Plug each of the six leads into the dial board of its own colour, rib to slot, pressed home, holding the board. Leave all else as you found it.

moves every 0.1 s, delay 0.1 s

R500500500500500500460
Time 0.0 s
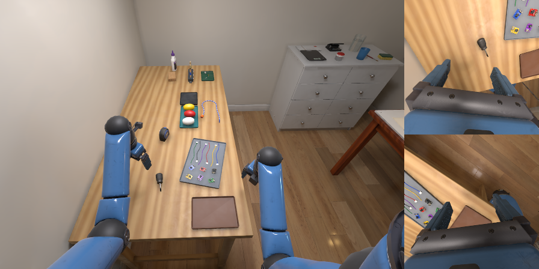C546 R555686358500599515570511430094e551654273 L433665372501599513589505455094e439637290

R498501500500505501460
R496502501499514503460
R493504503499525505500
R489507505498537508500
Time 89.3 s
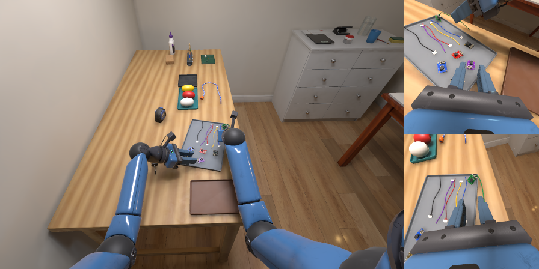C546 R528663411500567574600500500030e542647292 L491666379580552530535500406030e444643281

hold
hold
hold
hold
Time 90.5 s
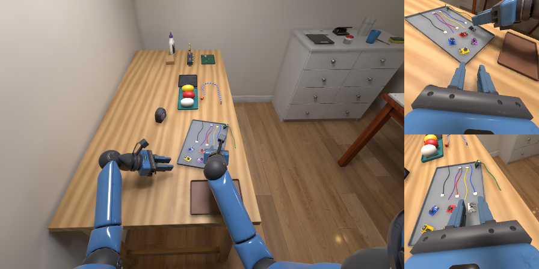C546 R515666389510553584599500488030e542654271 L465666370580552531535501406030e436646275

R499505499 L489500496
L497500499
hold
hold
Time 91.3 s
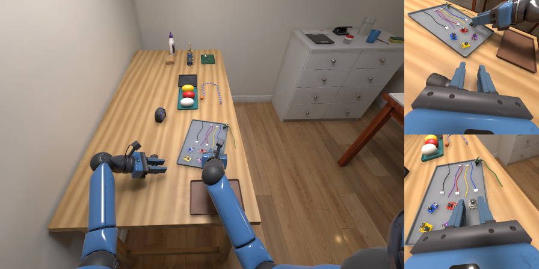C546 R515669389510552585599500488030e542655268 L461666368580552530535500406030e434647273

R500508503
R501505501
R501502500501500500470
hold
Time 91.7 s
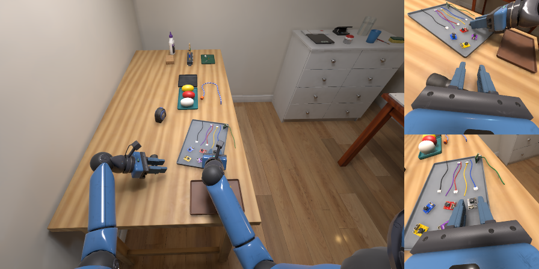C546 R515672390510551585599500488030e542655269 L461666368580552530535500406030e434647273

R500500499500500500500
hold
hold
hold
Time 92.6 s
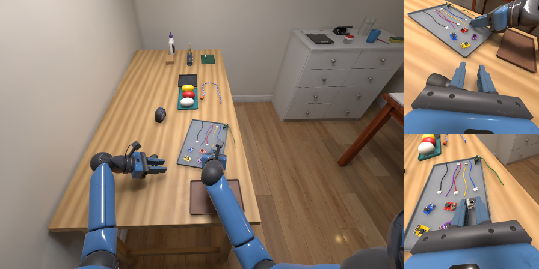C546 R515671390513552585599500485020e542655270 L461666368580552530535500406030e433647273

R498491493499534500500
R496493491500541500500
R495496490501542500500
R495500489500539499500
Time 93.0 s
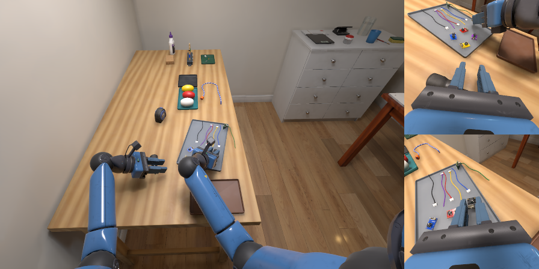C546 R514667388549553569582500442020e530649282 L461666368580552530535500406030e433647273

R495505490500533499500
R496507492500526500500
R498510494500517500500
R499511496500510500500
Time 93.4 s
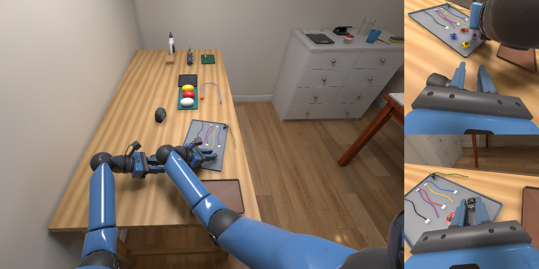C546 R512668383578551537543500410020e515636298 L461666368580552530535500406030e434647273

R500508498
R500504499
hold
hold
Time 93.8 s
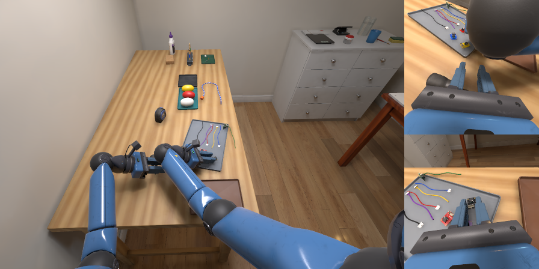C546 R512672382581551530535500406020e512632301 L461666368580552530535500406030e434647273

R500501500500500500510
R500501500500500500509
hold
hold
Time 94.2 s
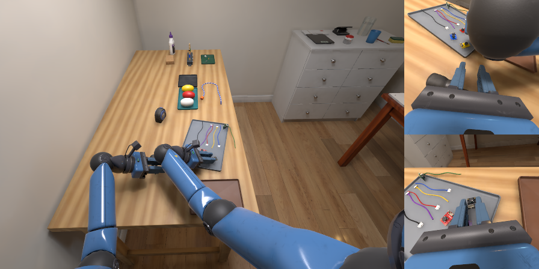C546 R511672382581551530535500406027e512632302 L461666368580552530535500406030e434647273

R500499500
R499497500
R497495499
R492491499499499501500
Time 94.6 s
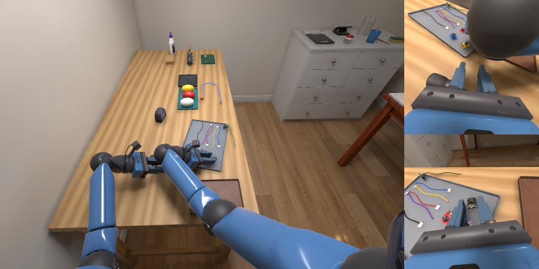C546 R511672382581551530535500406029e512632301 L461666368580552530535500406030e434647273

R488489501499496502492
R485493513497486504500
R484499527494475505500 L500499500501500501500
R483501540494464505500 L500495501505501507500
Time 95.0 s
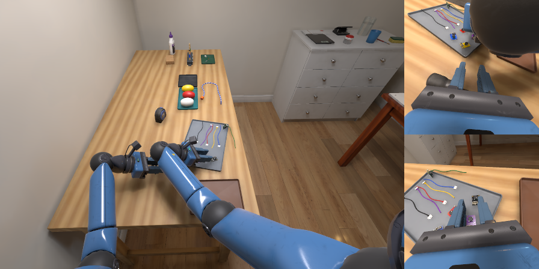C546 R506668385575555537544499410029e512633300 L461666368580552530535500406030e434647273

R482502547497457505500 L501489503511502515500
R480499544503456502500 L501481505520504525500
R479496535508459499500 L499474506526506534500
R484495522508471499500 L498472506528507539500
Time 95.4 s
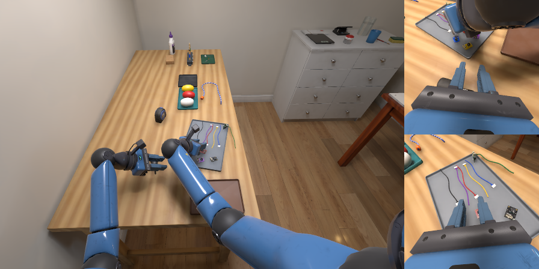C546 R498669403540560569587498450029e520639297 L461662369568563538529525407030e436648271

R491497511506483499500 L497473507528509540500
R496499505504492499500 L496475508526511541500
L494477508524511542500
L493478508522512543500
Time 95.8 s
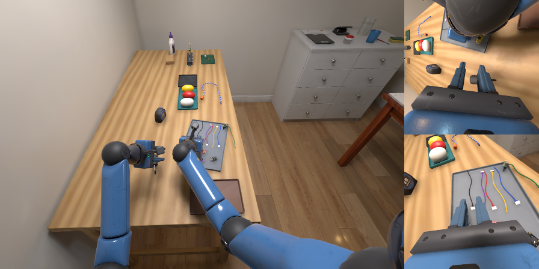C546 R493668410519553583598500478021e524643293 L459650372532572561487567427030e443649269

L493479509521512543500
L492480509520512544500
L491481509518512546500
L490481509517511546500
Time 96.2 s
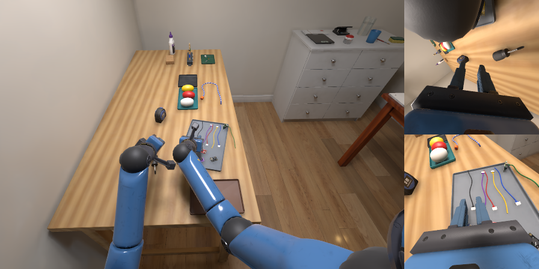C546 R493668410519553583598500478021e525643293 L456640376500559580431559457030e448651264

L490480509516510546500
L489480510514509547500
L489480510514508548500
L490481509513506548500
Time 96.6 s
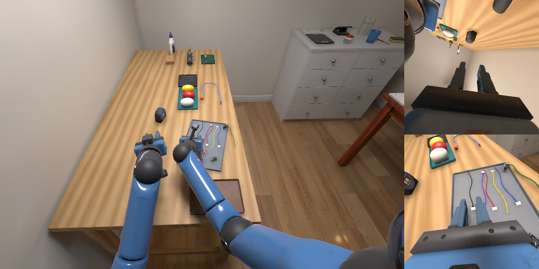C546 R493668410519553583598500478021e525643293 L452631381481531593402503479030e449653258

L491482508512504545500
L494486507510503535500
L497491504506502524500
L499496501503501512500
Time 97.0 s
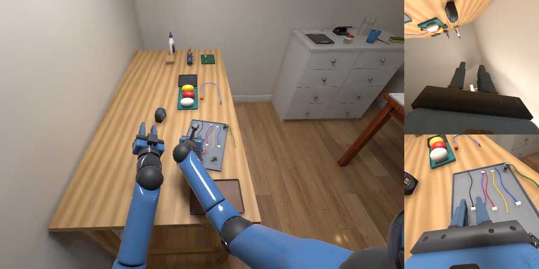C546 R493668410519553583598500478021e525643293 L448624384479499598418445482030e448654254

hold
L500499500500500500500
hold
hold
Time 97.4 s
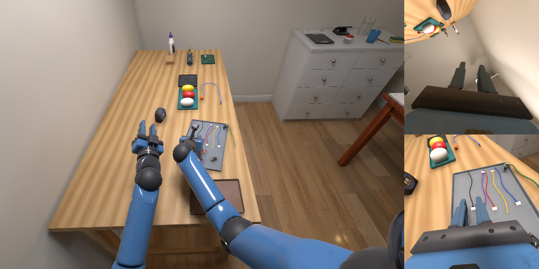C546 R493668410519553583598500478021e525643293 L448623385480495598425437481030e447654254

R500504501500500501495
R500509503
R501509503
R501507501 L500500500
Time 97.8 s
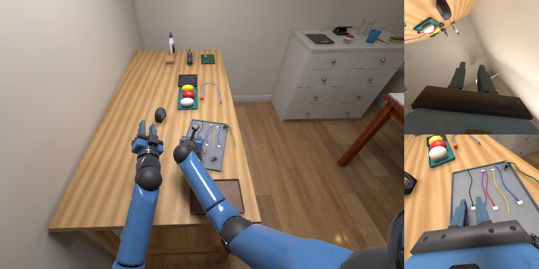C546 R493670410518553583598501478019e525643294 L448623385480495598424437481030e447654254

R500505500
R500503500
hold
R500500500499500500500
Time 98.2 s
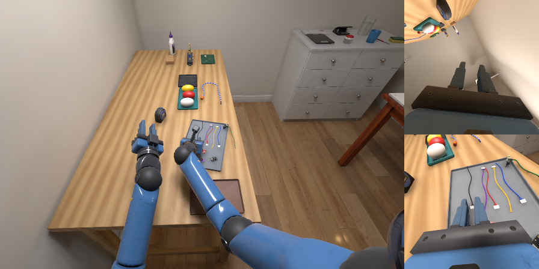C546 R494672411518553583598501478016e525643294 L448623385480495598424437481030e447654254

hold
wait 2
R500500499500500500491
hold
hold
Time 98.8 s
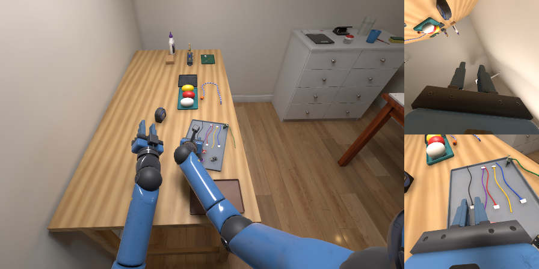C546 R494672411518553583598500478016e525642294 L448623385480495598424437481030e447654254

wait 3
R501500500500500500497
hold
R500500500
hold
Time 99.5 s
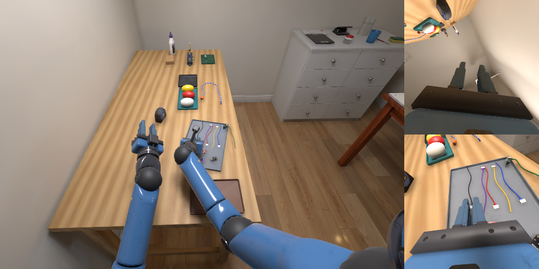C546 R494672411518553583598500478010e525643294 L448623385480495598424437481030e447654254

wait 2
R500494500
R500486500
R500473501
R500462500500501502500
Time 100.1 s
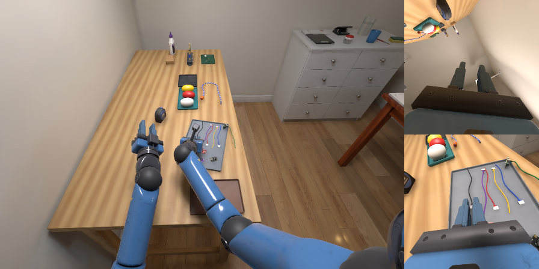C546 R494670411518553583598500478010e525643294 L448623385480495598424437481030e447654254

R498454499499506510500
R496450499497511519500
R493450498495517529500
R490453496492522536500
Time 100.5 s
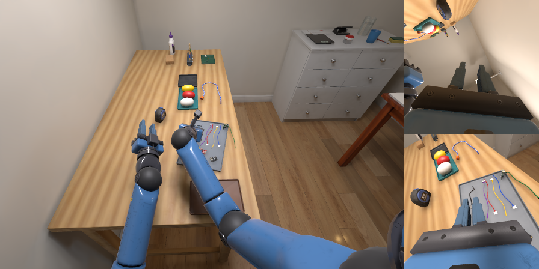C546 R493650411516558580594515470010e523640298 L448623385480495598424437481030e447654254

R488458495491525538500
R487461495490526539500
R487466494488527538500
R486470493486529536500
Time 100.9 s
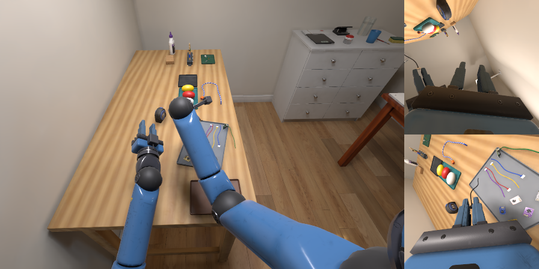C546 R488631408506573568556554437010e518630309 L448623385480495598424437481030e447654254

R484475493484530534500
R483478493483530533500
R482482492481531531500
R481486492480532530500
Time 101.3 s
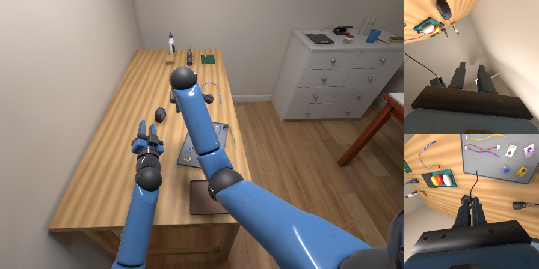C546 R481620405490586550492550414010e516618319 L448623385480495598424437481030e447654254

R480490491478532528500
R480494491475532526500
R479498492473532524500
R478503492472532521500 L501500501500501500497
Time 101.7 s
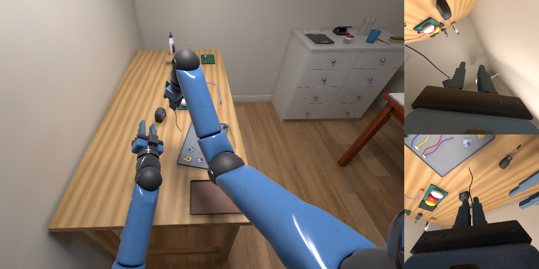C546 R472615402471591529437505423010e516608325 L448623385480495598424437481030e447654254

R477508492470531518500 L508503508501503496497
R479512493470528516500 L516506515502505493500
R484512496476522512500 L520507517502506492500
R489511498483515507500 L519506516501506492500
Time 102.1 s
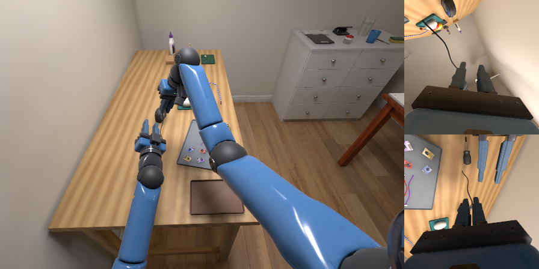C546 R462618398454588506415458468010e517603329 L452624388484494598420442483027e448654256

R494506498491508503500 L512503509500504494500
L505500502500502498500
L501500499
R500500499500500500500
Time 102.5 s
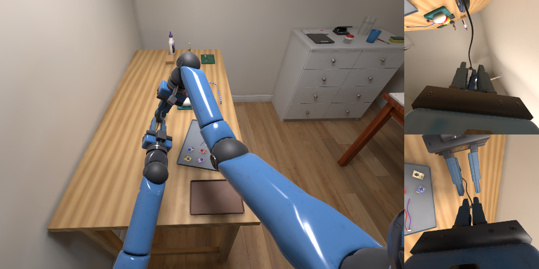C546 R459621397448586499415449488010e518601329 L457626393489494599415449488027e449653259

L499500500500500500497
R501500501 L499499506
L498499512
L498498514499500500494
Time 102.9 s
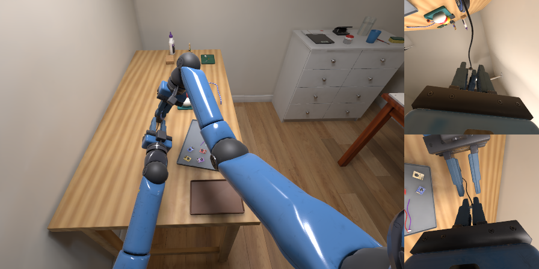C546 R459621397448586499415449488010e518601330 L457626394489494599415449488024e449652260

L498497513
L499497509500500500500
L500498505
L500499503
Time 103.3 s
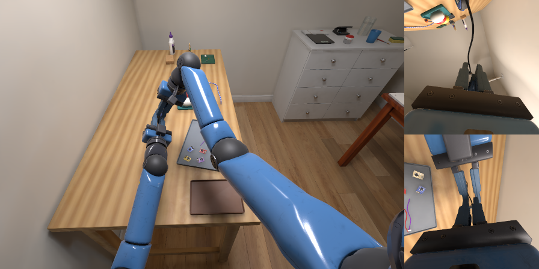C546 R459621397448586499415449488010e518601330 L456625399489495599415449488018e449651265

L500499501
hold
hold
L501499500500500500497
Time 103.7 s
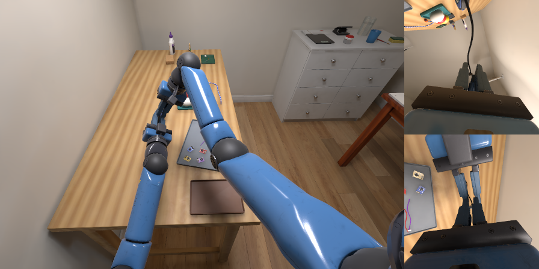C546 R459621397448586499415449488010e518601330 L456625400489495599415449488018e449650266

L502498500
hold
hold
hold
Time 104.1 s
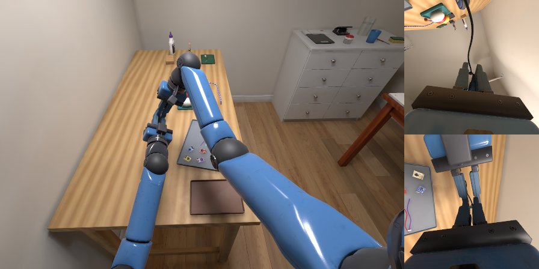C546 R459621397448586499415449488010e518601330 L457624400489495599415449488016e450650266

hold
hold
L500500499500500500492
hold
hold
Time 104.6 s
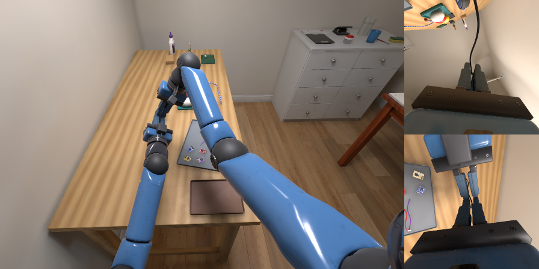C546 R459621397449586499415449488010e518601330 L457624400489495599415449488011e450650266

hold
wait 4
R500499500500500500511
hold
hold
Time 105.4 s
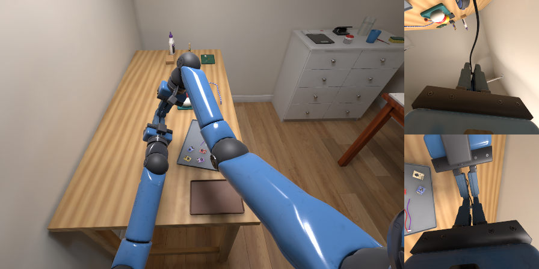C546 R459621397449586499415449488010e518601330 L457624400489495599415449488011e450650266

hold
hold
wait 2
R502497502
R504493505
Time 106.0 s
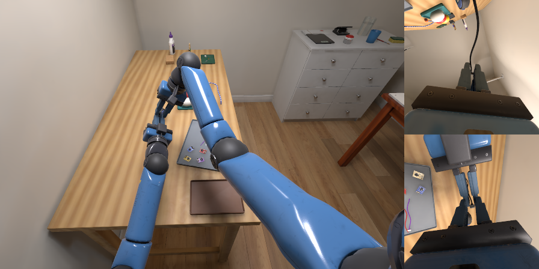C546 R459621398448586499415449488021e518601330 L457625400489495599415449488011e450650266

R508490507499501500500
R514492505496504501508 L501500500500500498500
R524503499488510501500 L506504498498500491500
R533517493481515502500 L512509496495501481500
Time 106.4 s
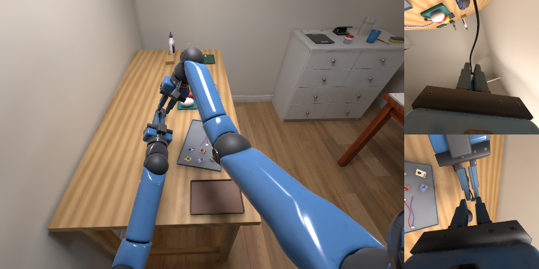C546 R463618400448585498415448492021e520598332 L457625400489495599414450488011e450650266

R541527488476519503500 L519515494491501468500
R545532485473521503500 L525519491488500458500
R545535485473521502500 L529520490486499454500
R543537486473521502500 L530520489484498454500
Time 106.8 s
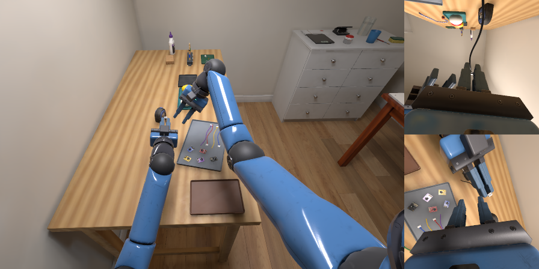C546 R480629395442580484421449534029e531608331 L464631397491512599401492492011e452650266

R542538486473520503500 L529520489482497454500
R542540487473520504500 L528519489481496454500
R542541488474519504500 L528518490480495455500
R540541489475518503500 L528517490479494456500
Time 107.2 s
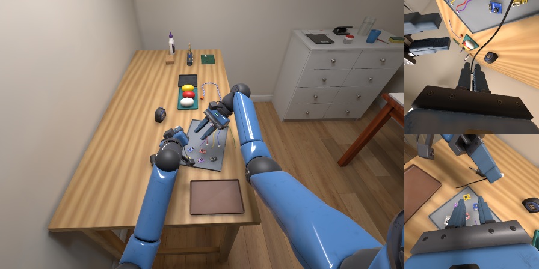C546 R499646389432568473440469574029e545619326 L477640392506540592420556481011e454649268

R535540490478516503500 L527518490477493457500
R527537490482513503500 L526517491475493458500
R515527493488508502500 L525517491473493459500
R506516496494504501500 L524518492471493460500
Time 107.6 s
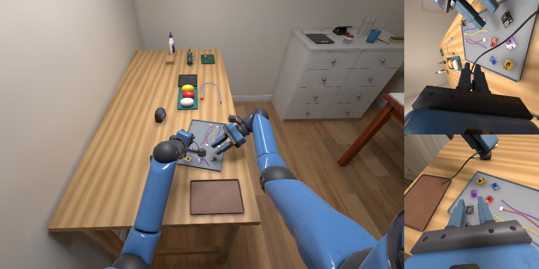C546 R514664384421554470462495592029e555623323 L490648388530558576472581449011e454647273

R501507498 L523519492469493462500
L523519492467494464500
L523519493466494466500
L521518494467495469500
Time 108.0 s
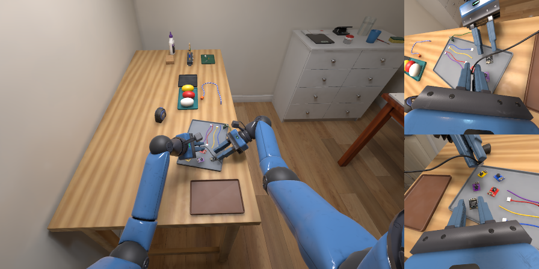C546 R516668383419551470465500594029e556624322 L501656384559563551520550416011e452644279

L515514496474497477500
L509509497483498485500
L503503499492499493500
L500501499498500498500
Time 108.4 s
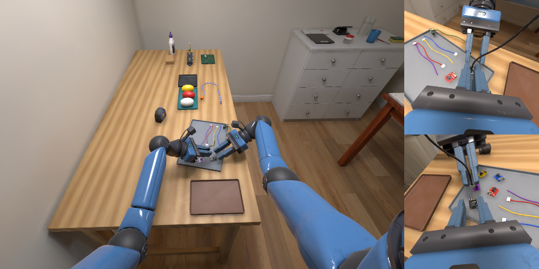C546 R516668383419551470465500594029e556624322 L508662382579554531535503406011e451640285

hold
L500500500
hold
R499501500
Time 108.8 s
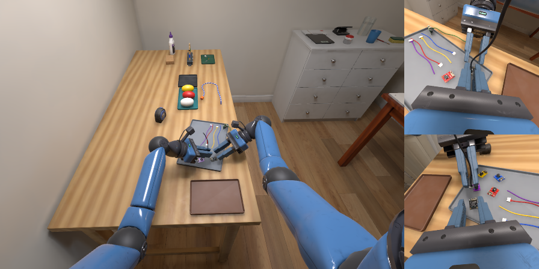C546 R516668383419551470465500594029e556624322 L508662382580553530535500406011e451640286

R497505500
R496507500499500499500
R497508500
R498507500
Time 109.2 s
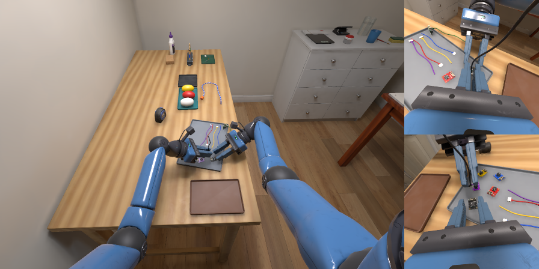C546 R515670383420551470465501594029e555623323 L508662382580553530535500406011e451640286

R499504499
hold
R500500500
R500500500500500500470
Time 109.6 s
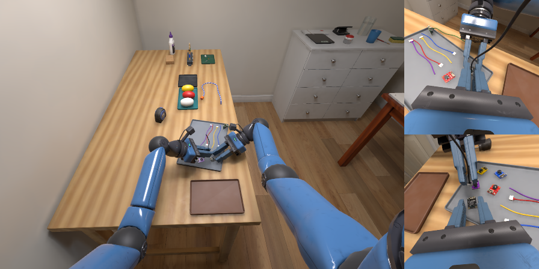C546 R514672383420552470465501594029e555622323 L508662382580553530535500406011e451640286

hold
hold
hold
hold
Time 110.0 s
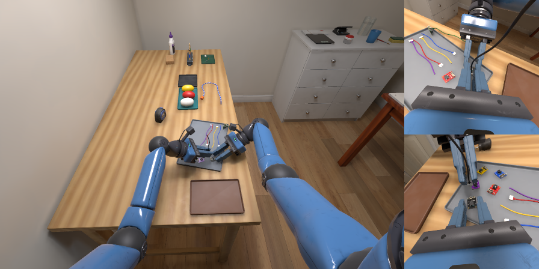C546 R514672383420552470465501594021e555622324 L508662382580553530535501406011e451640286

hold
hold
R500498500 L502502500
R500497500 L505505501
R500499500 L507508502
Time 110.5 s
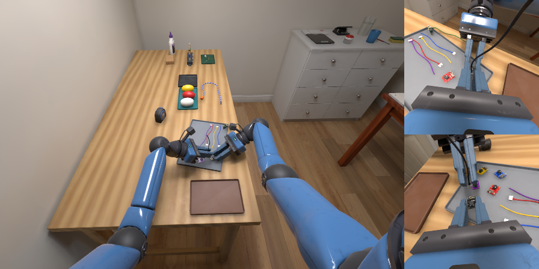C546 R514672383420552470465501594020e555622324 L509663382580553530535500406011e451640286

R500502499 L507511502
L505509502
L503505500
L501502499
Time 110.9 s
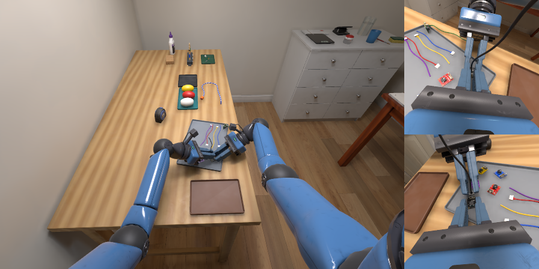C546 R514672383420552470465501594020e555622323 L511667383580553530535500406011e452639287

hold
hold
R500500500 L499500500500498500500
L499501500500496499500
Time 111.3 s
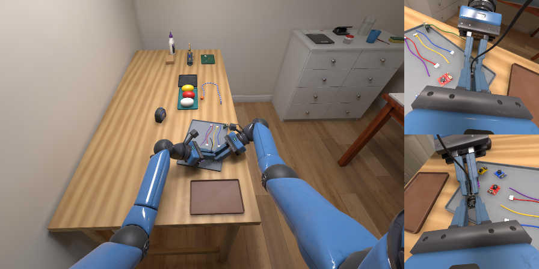C546 R514672383420552470465501594020e555622324 L511668383579553530535501406011e452639286

R500500500 L500503499
L500505500
L500507500
L500509500
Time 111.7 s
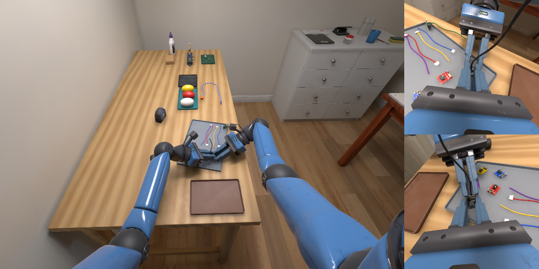C546 R514672383420552470465501594020e555622324 L511669383579552533538500408011e452640285

L500509500
L500509500
L500508500
hold
